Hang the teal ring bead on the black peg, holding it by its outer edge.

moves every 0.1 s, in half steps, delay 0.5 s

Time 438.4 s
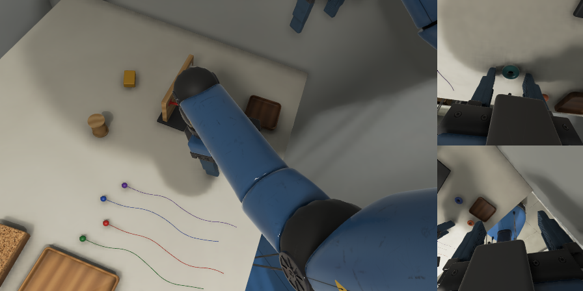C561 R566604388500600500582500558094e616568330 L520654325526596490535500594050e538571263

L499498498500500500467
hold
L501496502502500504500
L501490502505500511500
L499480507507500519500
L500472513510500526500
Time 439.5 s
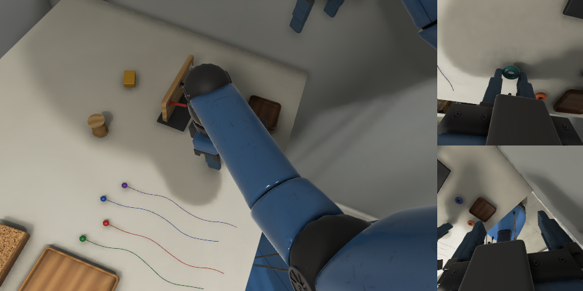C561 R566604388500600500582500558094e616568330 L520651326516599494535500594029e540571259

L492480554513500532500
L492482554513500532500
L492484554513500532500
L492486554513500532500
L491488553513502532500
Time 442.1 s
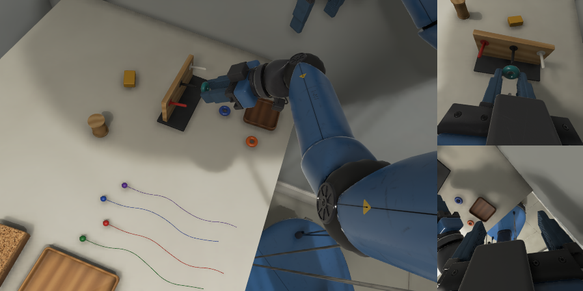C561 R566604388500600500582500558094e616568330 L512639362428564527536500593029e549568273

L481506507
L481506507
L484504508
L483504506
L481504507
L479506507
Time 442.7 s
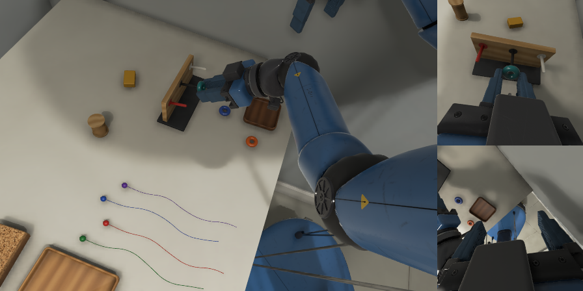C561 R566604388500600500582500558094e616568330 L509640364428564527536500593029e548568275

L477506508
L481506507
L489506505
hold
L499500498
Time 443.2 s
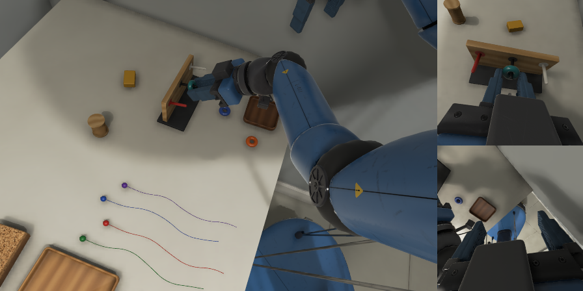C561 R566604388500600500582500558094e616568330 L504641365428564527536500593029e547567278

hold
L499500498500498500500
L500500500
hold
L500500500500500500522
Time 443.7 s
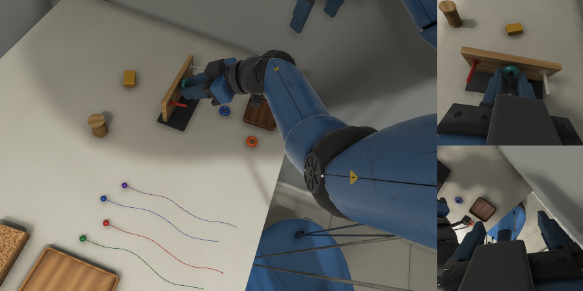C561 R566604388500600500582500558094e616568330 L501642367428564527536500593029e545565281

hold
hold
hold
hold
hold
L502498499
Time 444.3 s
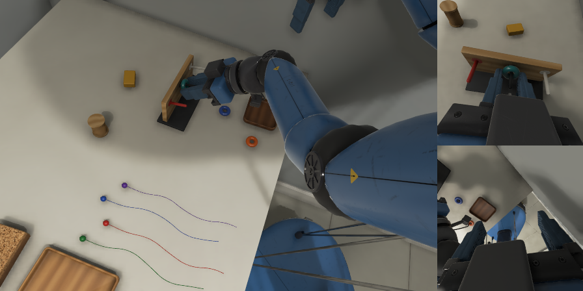C561 R566604388500600500582500558094e616568330 L501642367428564527535500594029e545565282

L511494495
L526490490
L547478482
L561466476
L563454475
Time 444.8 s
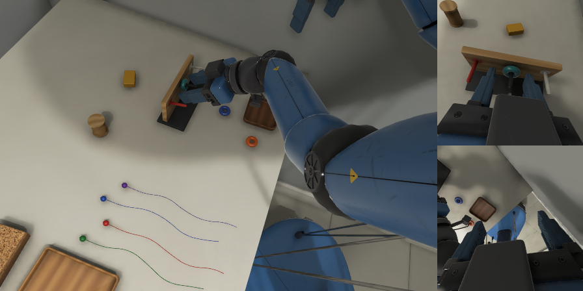C561 R566604388500600500582500558094e616568330 L500643367428564527535500594051e545565282

L558448477
L542458485
L523472492
L510486498
hold
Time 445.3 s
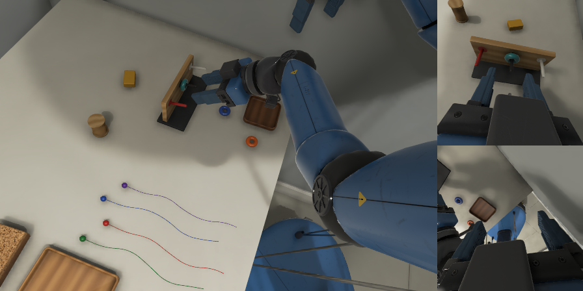C561 R566604388500600500582500558094e616568330 L510638363428564527535500594051e548568274

hold
hold
hold
hold
L500498500
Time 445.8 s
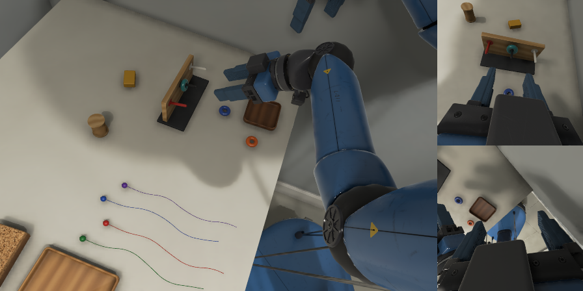C561 R566604388500600500582500558094e616568330 L520628359428564527535500594051e550570267

hold
hold
hold
hold
hold
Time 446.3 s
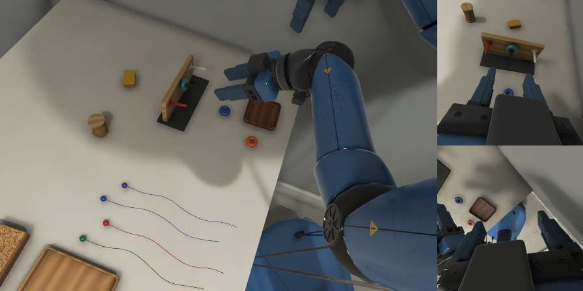C561 R566604388500600500582500558094e616568330 L520628360428564527535500594051e550570268

hold
hold
hold
hold
hold
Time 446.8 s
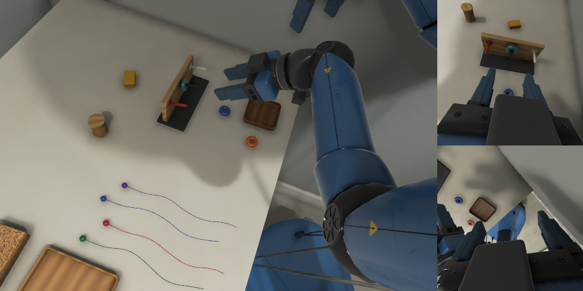C561 R566604388500600500582500558094e616568330 L520628360428564527535500594051e550570268

hold
hold
hold
hold
hold
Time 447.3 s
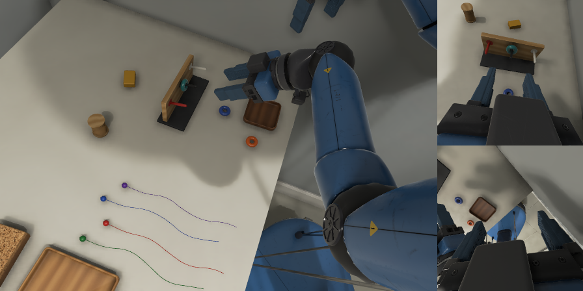C561 R566604388500600500582500558094e616568330 L520628360428564527535500594051e550570268

done
